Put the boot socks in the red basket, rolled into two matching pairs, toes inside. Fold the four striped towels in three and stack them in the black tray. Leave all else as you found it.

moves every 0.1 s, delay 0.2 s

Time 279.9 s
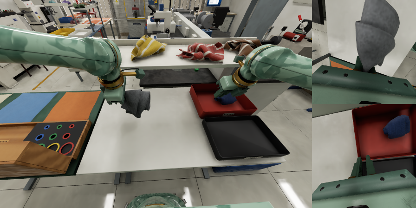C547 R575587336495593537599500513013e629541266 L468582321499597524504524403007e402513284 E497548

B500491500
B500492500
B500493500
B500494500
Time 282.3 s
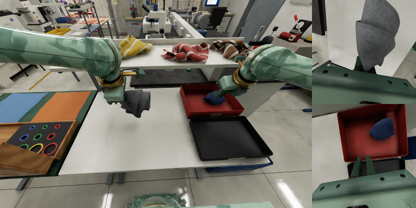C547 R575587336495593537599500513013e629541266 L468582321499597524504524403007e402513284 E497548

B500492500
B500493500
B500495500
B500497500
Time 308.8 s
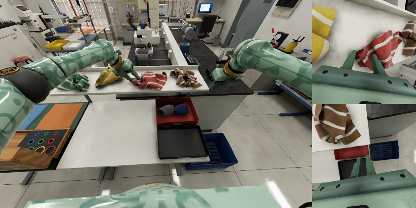C547 R574588351495593537599500513013e623548277 L471594380547585525588458477046e416544299 E497548

L500503500500500500487
hold
hold
L501501499
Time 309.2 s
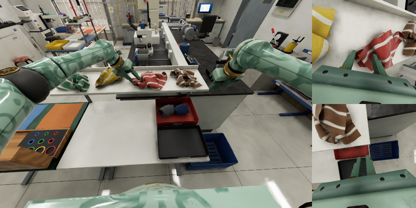C547 R574588351495593536599500513013e623548277 L471594380547585525588458477035e416544299 E497548

L501501499500500500490
hold
hold
hold
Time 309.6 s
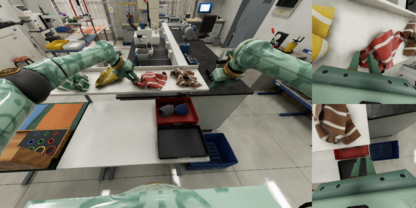C547 R574588351495593536599500513013e623548277 L471595379547585525588458477025e416545299 E497548

L500499499500500500491
hold
hold
hold
hold
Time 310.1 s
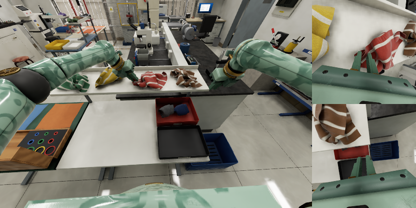C547 R574588351495593536599500513013e623548277 L471594379547585525588458477016e416544299 E497548

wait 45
L500500500500500500492
hold
L501499499
L501499499
hold
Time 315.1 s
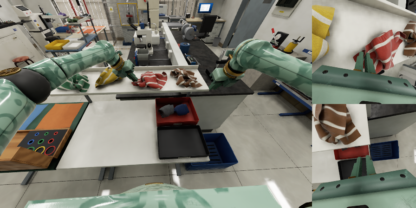C547 R574588351495593536599500513013e623548277 L471595379547585525588458477006e417545299 E497548

L500500500500500500495
hold
hold
L500499499
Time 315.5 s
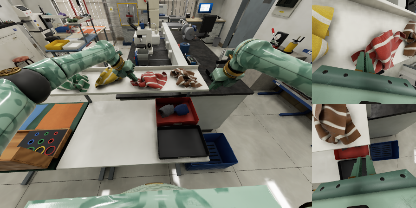C547 R574588351495593536599500513013e623548277 L471595379547585525588458477002e417545299 E497548

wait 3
R498499498501498501500 L501495499501501500500
R497499496502496502505 L502489498502503501500
R495499493504492502500 L503480497504506503500e497486499
R493498490505489503504 L504472496506508504500e496482499
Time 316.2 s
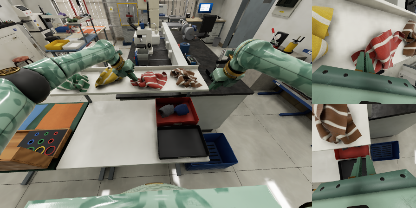C547 R573588350493592538599501516018e624548276 L472592379547585525588459475002e416544299 E497548

R492498488505487504500 L504467495507510504500e495481498
R491498488506486505504 L505465495508510504500
R490499488506486505500 L505466495508510505500
R490498488506486505504 L506466496508511505500
